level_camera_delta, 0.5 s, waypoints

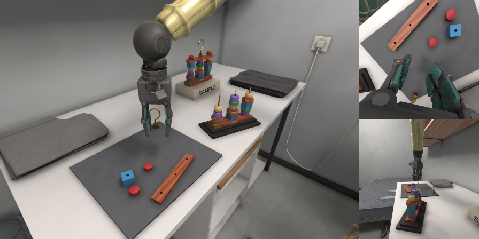R -59 308 466, 1 100 -1, -100 1 2, 43. Camera 1204, 1 52 86, 100 -1 0

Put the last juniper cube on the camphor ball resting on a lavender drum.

R428544396500449501500
